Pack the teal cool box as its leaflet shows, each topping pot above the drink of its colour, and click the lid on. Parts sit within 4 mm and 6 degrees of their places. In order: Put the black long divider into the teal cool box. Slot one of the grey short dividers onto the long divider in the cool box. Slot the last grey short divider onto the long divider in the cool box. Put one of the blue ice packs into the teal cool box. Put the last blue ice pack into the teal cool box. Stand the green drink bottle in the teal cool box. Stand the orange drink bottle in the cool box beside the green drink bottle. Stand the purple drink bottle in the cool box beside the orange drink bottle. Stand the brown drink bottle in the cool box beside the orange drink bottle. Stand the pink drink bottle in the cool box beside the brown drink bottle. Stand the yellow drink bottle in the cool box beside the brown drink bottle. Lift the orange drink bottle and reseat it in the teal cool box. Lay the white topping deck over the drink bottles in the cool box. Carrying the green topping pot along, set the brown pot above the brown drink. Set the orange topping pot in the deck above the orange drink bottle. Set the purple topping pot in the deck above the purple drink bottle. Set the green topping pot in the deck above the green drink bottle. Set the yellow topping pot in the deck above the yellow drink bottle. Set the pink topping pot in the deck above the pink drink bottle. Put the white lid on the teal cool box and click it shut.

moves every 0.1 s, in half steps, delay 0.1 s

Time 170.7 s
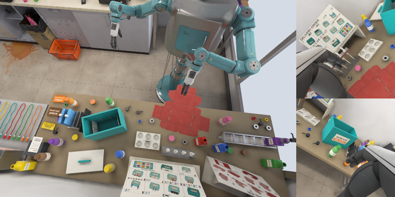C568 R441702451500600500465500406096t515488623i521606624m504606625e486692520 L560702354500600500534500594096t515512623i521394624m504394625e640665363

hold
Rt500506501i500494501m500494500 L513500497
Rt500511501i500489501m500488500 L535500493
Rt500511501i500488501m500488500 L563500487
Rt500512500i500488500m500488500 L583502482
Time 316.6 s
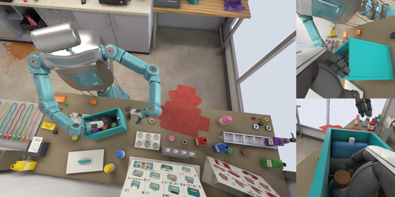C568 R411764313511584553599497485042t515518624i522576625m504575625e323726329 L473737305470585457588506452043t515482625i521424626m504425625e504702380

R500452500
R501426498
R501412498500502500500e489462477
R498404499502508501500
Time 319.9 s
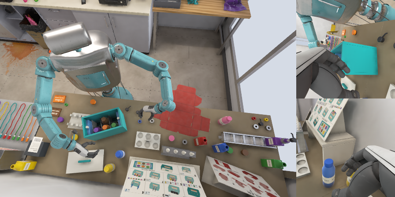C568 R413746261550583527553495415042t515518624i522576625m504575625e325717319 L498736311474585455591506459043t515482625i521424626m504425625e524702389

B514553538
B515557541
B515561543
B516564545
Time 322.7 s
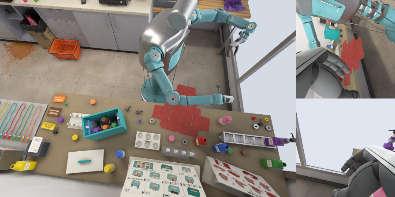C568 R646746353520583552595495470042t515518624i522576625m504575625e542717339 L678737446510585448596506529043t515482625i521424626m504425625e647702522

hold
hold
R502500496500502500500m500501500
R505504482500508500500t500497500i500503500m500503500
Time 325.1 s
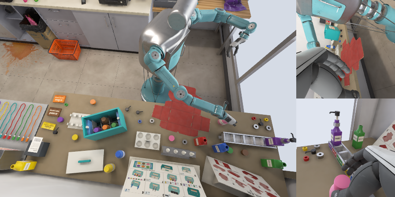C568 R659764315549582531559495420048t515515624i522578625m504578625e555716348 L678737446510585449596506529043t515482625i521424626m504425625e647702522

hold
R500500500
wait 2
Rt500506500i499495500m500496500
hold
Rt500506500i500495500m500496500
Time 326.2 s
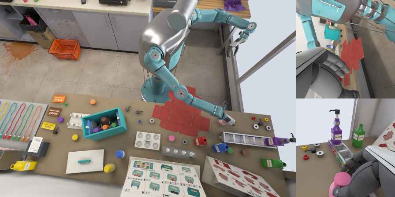C568 R659766315549582531559495420034t515522625i521571625m504572625e556716350 L678737446510585449596506529043t515482625i521424626m504425625e647702522

Rt500502499i500499500m500501500
Rt501511497i500493498m500498499
Rt502521494i500487497m500495498
Rt502523494i499486497m500493498
Ri499486496m501493498
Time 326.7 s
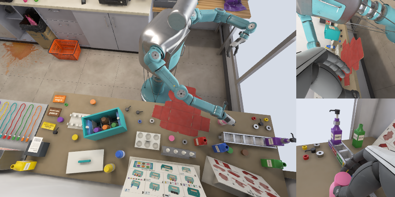C568 R659766314549582531559495420031t515525624i521570625m504571625e556716350 L678737446510585449596506529043t515482625i521424626m504425625e647702522

R500490500
R500472500i499485496m501492498
R496450503500494500500t502523493
R487438509498484499500t503525493i499484496e472486463
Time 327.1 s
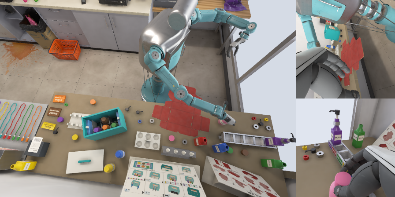C568 R658764315548582531559495420030t514525624i521570625m504570625e555716349 L678737446510585449596506529043t515482625i521424626m504425625e647702522

R473436518498474499500m500492497
R459442528499468502500
R446450540501464503500m500491497
R439454545500462500500
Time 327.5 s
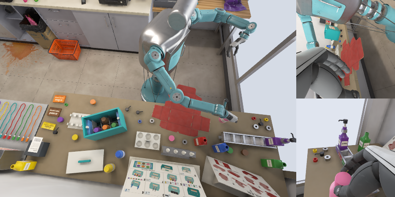C568 R653751318543582537571494430030t514526624i521570625m504570625e546714341 L678737446510585448596506529043t515482625i521424626m504425625e647702522

R436454546500462500500
R435454548500462500500
R435454548500462500500
R435456548499460502500
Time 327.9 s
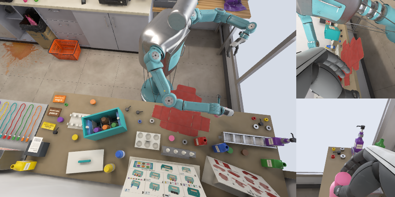C568 R642743327533583545585494448030t514526624i521570625m504570625e534714334 L678737446510585448596507529043t515482625i521424626m504425625e647702522

R436454546501460503500
R438454547502462501500e466484483
R438454547500462500500
R438454547500462500500
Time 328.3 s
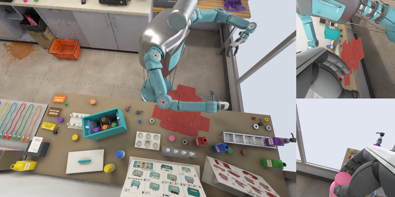C568 R626733339517583552597495477030t514526624i521570625m504570625e526712330 L678737446510585448596507529043t515482625i521424626m504425625e647702522

R438454547500462500500
R437454549500462500500
R437454549500462500500
R437454549500462500500
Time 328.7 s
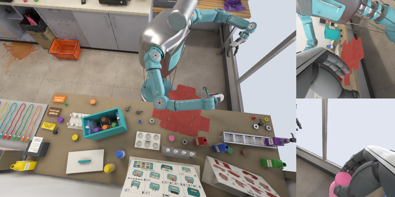C568 R613724349503584554600495503030t514526624i521570625m504570625e520710328 L678737446510585448596506529043t515482625i521424626m504425625e647702522

R437454549500462500500
R439454550500462500500
R439454550500462500500
R440454548500462500500e498482495
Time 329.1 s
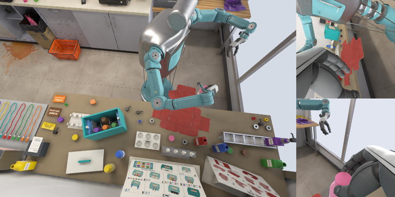C568 R601717358490585552596495527030t514526624i521570625m504570625e518708327 L678737446510585448596506529043t515482625i521424626m504425625e647702522

R443458545502464501500
R449462539502470501500
R460470531500476500500
R472478524500482500500
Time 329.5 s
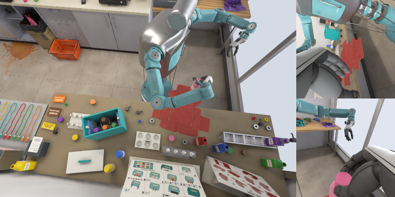C568 R587707368476585547585495552030t514526624i521570625m504570625e518705326 L678737446510585449596506529043t515482625i521424626m504425625e647702522

R484486514500488500500
R493492505
hold
hold
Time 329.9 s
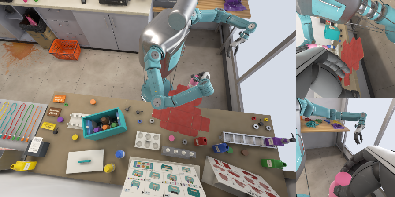C568 R582704372472585545580495560030t515526624i521570625m504570625e518704326 L678737446510585449596506529043t515482625i521424626m504425625e647702522

hold
B500498497
B500493486
B501486472
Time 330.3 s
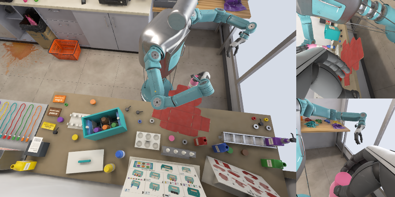C568 R582704371472585545580495560030t514526624i521570625m504570625e518704326 L678737446509585448596507528043t515482625i521424626m504425625e647702521

B501478458
B501472446
B501467437
B501464432
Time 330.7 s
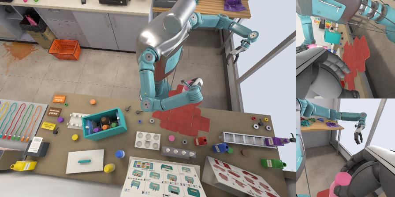C568 R567704358478585548587495550030t514526624i521570625m504570625e497704321 L671737421503585448598507517043t515482625i521424626m504425625e649702500

B501463429
B501464429
B501466433
R501498503 B501469440
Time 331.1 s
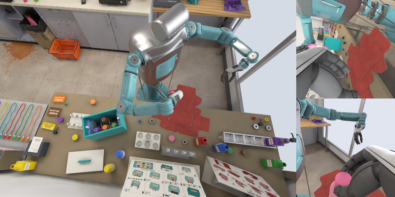C568 R535704340489585552595495530030t515526624i521570625m504570625e459704318 L650737379492585448600507495043t515482625i521424626m504425625e646702460

B501474449
B501480461
B501487475
B500495488
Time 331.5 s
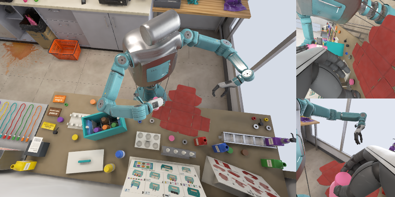C568 R509704331497585553599494514030t515526624i521570625m503570625e431704322 L629736351484585450598506479043t515482625i521424626m504425625e638702432

B501497492
B505493483
B510486467
B513479453
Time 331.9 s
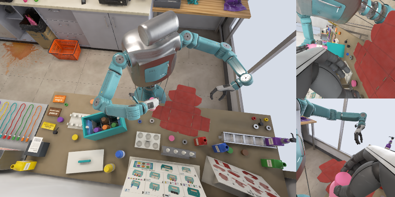C568 R505704330499585553599495511030t514526624i521570625m503570625e425704323 L626737346482585451597507476043t515482625i521424626m504425625e636702425

B515474443
B517471435
B518469430
B519468428
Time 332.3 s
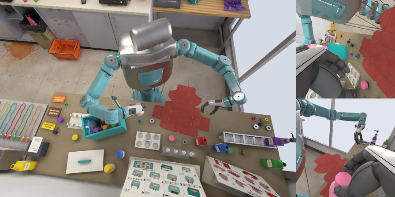C568 R479704321508585552600495493030t515526624i521570625m503570625e401704328 L601737315474585455591507459043t515482625i521424626m504425625e626702393

B519468429
B517470433
B515473440
B513478450
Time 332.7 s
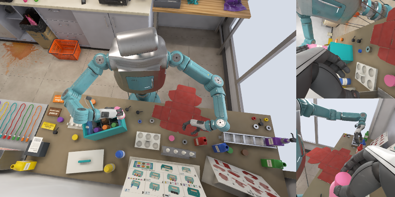C568 R446704315519585549596495472030t515526624i521570625m503570625e371704340 L563737284465585462580507441043t515482625i521424626m504425625e605702354

B510484462
B506490475
B503495489
hold
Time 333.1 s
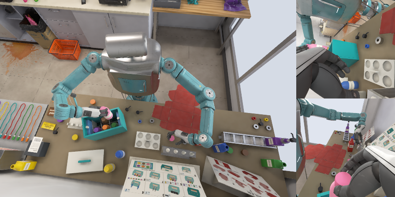C568 R427704316525585547592494460030t515526624i521570625m503570625e356704349 L539737270460585466572506431043t515482625i521424626m504425625e590702335

hold
hold
hold
hold
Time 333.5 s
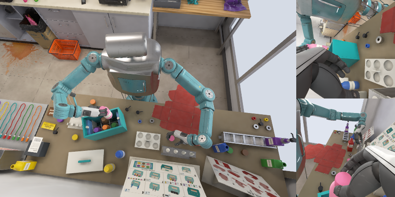C568 R427704316525585546592495460030t515526624i521570625m503570625e355704349 L539737270460585466572506431043t515482625i521424626m504425625e589702335

R504518502502500501500
R507538504
R504556504502500501500
R502564505502500501500
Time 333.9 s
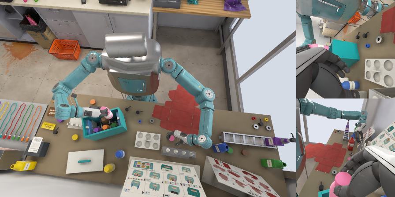C568 R427708317525585547592495460030t515526624i521570625m503570625e355706350 L539737270460585466572506431043t515482625i521424626m504425625e589702335

R500576504
R499580506
R497576505
R497564505
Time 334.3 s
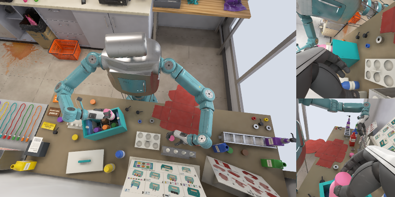C568 R427721318524584548592496460030t514526624i521570625m503570625e354713355 L539737270460585466572506431043t515482625i521424626m504425625e589702335

R498548504
R499538502
R500534500
R500538500
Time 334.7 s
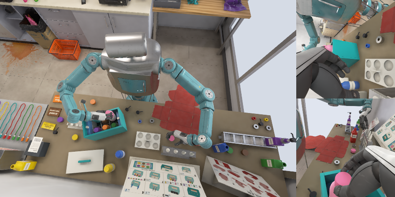C568 R427735319524584548592496460030t515526624i521570625m503570625e354717359 L539737270460585466572506431043t515482625i521424626m504425625e589702335

R500554500
R500570500
R500578500
R500578500e507522513
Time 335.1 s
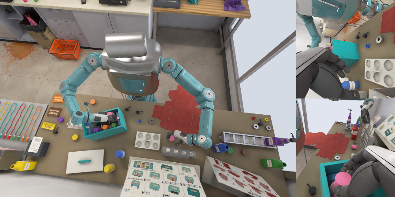C568 R427746319524584548592496460030t515526624i521570625m503570625e355721362 L539737270460585466572506431043t515482625i521424626m504425625e589702335

R501564498e506516510
R500546500e506512505
R500532500e504510504
R500524500
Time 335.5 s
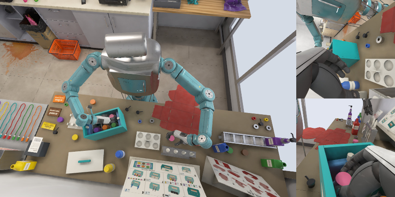C568 R427760319525584548592496460030t515526624i521570625m503570625e356725364 L539737270460585466572506431043t515482625i521424626m504425625e589702335

R500514500
hold
hold
Rt501518495i500488497m501494498
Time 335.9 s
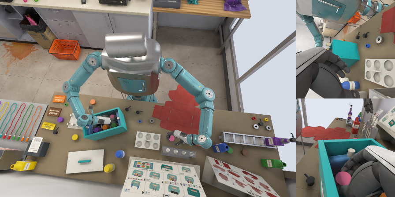C568 R427763318525584548592496460029t516525624i521570625m504570624e357726364 L539737270460585466572506431043t515482625i521424626m504425625e589702335

Rt500506498i500496499m500498499
Rt500499500i500501500m500501500
Rt500499500i499502500
Rt500499500i499502500m500502500
Rt500498500i500503500m500503500
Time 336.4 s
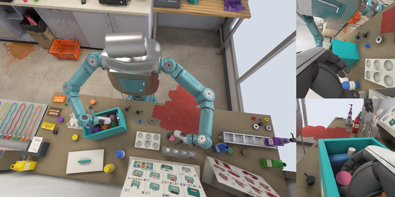C568 R427763319524584548592496460033t516523624i521571625m504571624e357726364 L539737270460585466572506431043t515482625i521424626m504425625e589702335

Rt499495500i500504500m500505500
Rm500504501
R500500500m500501501
hold
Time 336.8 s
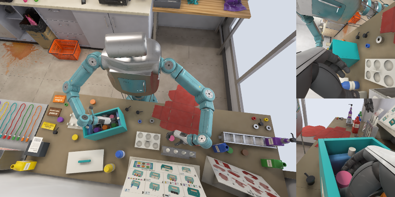C568 R427764319524584548592496460042t515518624i521575625m504576625e357726364 L539737270460585466572506431043t515482625i521424626m504425625e589702335

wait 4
R503500499
hold
hold
hold
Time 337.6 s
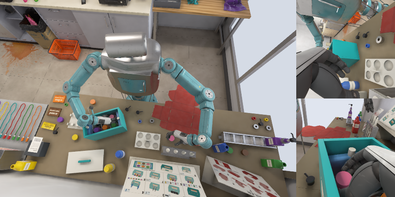C568 R427764319524584548592496460042t515518624i521575625m504575625e357726364 L539737270460585466572506431043t515482625i521424626m504425625e589702335

R499492497
R498480495
R498458495
R498438499
R499418502
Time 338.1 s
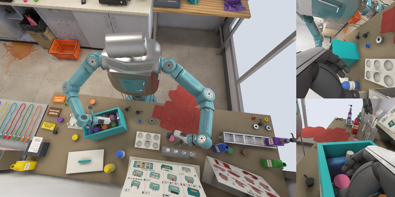C568 R427761318524584548592496460042t515518624i521575625m504575625e357725363 L539737270460585466572506431043t515482625i521424626m504425625e589702335

R501406498497502501500
R502406487487506504500
R501418471477508511500
R499448444470510514500
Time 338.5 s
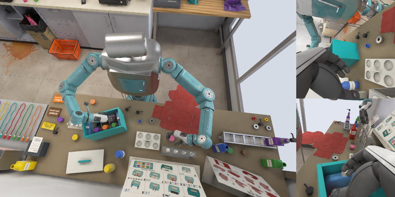C568 R427741317524587544591496458042t515518624i521575625m504575625e354719360 L539737270460585466572506431043t515482625i521424626m504425625e589702335

R501480418470512516500
R503504401470512514500
R502512394470512514500
R500516393470512516500e531490457
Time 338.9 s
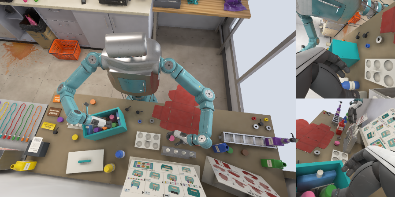C568 R427735301517596523588496452042t515518624i521575625m504575625e357715353 L539737270460585466572506431043t515482625i521424626m504425625e589702335

R500518393470512516500
R502520394471512517500
R503522392471512517500
R503520392470510519500
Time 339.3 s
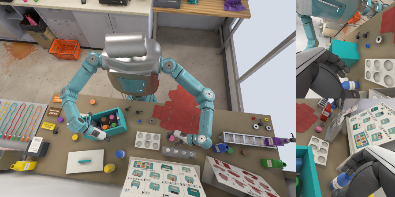C568 R427739277506600502584496446042t515518624i521575625m504575625e365713344 L539737270460585466572506431043t515482625i521424626m504425625e589702335

R503520392472510520500
R503520392472512520500
R503522392472512520500
R502524394472512520500
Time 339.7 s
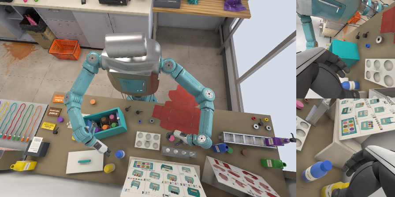C568 R427742254493598483580496440042t515518624i521575625m504575625e375712335 L539737270460585466572506431043t515482625i521424626m504425625e589702335

R503528396471512521500
R504546412471512521500
R505560433473512522500
R502564461478510518500
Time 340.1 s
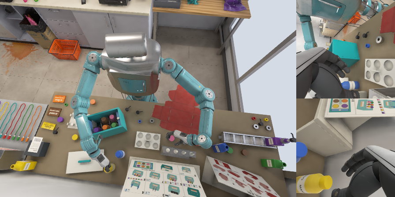C568 R427748233476591466575495434042t515518624i521575625m504575625e389710328 L539737270460585466572506431043t515482625i521424626m504425625e589702335

R502554483484506514500
R502534496
R502514501496500503500
hold
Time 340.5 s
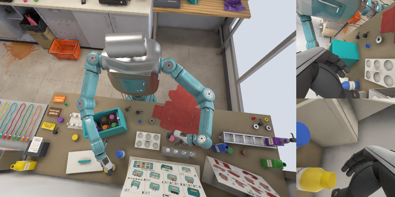C568 R427758227466584458573495431042t515518624i521575625m504575625e395714328 L539737270460585466572506431043t515482625i521424626m504425625e589702335

hold
hold
R498516499t500497500i500503500m500503500
R500532500
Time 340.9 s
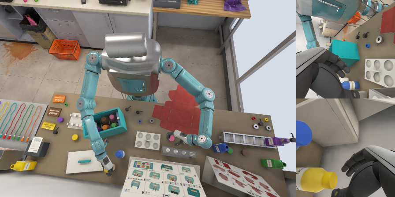C568 R427759227466584457573495431042t515518624i521575625m504575625e395715328 L539737270460585466572506431043t515482625i521424626m504425625e589702335

R500538500
R501534498
R501520498
hold
